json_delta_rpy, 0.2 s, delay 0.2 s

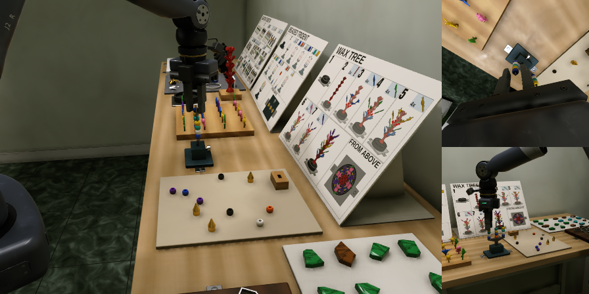R 589 92 130, 0 -1 -100, 40 -92 1, 24. Base. Camera 102 -608 420, 57 70 -43, 77 -63 -1

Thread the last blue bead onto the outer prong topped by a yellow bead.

{"arm": {"position": {"x": -7.6, "y": -8.6, "z": 27.5}, "rotation": {"roll": -0.1, "pitch": 0.1, "yaw": -2.0}}}
